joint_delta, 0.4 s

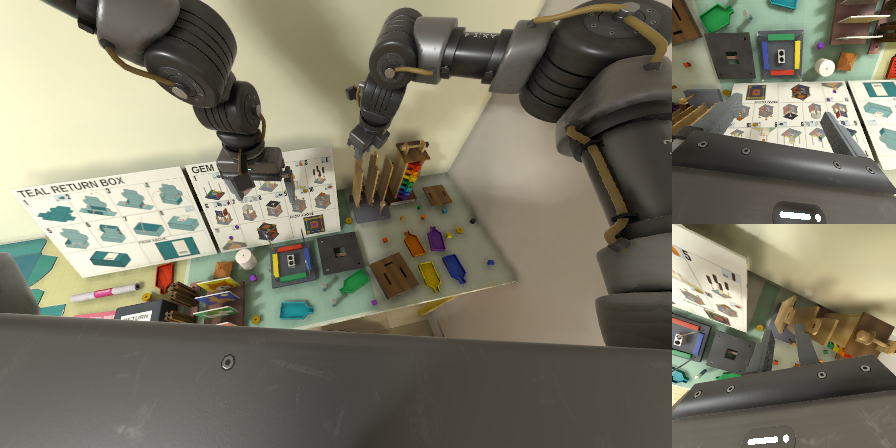R joints 101 8 -101 82 -72 -4 113, 630 -46 286, 32 9 -94, 75 -63 20, 29. L joints 133 17 -138 124 -42 18 -172, 440 181 310, 0 0 -100, 0 100 0, 110. Torso joints 828. Base. Camera 119 4 710, 53 3 -85, 5 -100 0

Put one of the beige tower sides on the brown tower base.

R462485532415498463736500 L499500500500500500500500 B500500500
